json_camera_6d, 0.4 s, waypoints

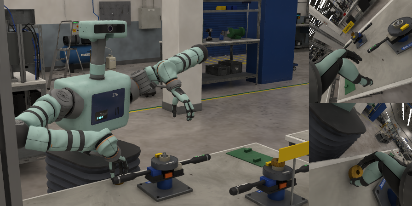R -134 280 1504, 1 97 23, 48 -21 85, 38, tips 13 11 105, 18 61 106, 4 61 105. L 109 53 1620, 1 97 23, -73 -16 67, 61, tips 12 -2 105, 18 -76 105, 3 -76 105. Base. Camera 638, -1 -97 -23
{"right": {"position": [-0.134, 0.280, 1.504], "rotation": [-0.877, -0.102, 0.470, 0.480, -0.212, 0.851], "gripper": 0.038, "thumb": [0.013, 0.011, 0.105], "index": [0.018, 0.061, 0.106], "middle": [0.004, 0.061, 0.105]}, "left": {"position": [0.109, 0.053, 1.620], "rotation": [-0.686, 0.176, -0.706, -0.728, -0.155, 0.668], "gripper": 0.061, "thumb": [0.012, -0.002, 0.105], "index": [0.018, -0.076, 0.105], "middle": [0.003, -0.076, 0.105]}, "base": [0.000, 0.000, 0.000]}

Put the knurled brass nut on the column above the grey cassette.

{"right": {"position": [-0.133, 0.267, 1.501], "rotation": [-0.876, -0.102, 0.471, 0.481, -0.211, 0.851], "gripper": 0.020, "thumb": [0.014, 0.028, 0.102], "index": [0.018, 0.049, 0.103], "middle": [0.003, 0.054, 0.104]}, "left": {"position": [0.109, 0.053, 1.620], "rotation": [-0.686, 0.175, -0.707, -0.728, -0.155, 0.668], "gripper": 0.061, "thumb": [0.012, -0.002, 0.105], "index": [0.018, -0.076, 0.105], "middle": [0.004, -0.076, 0.105]}, "base": [0.000, 0.000, 0.000]}
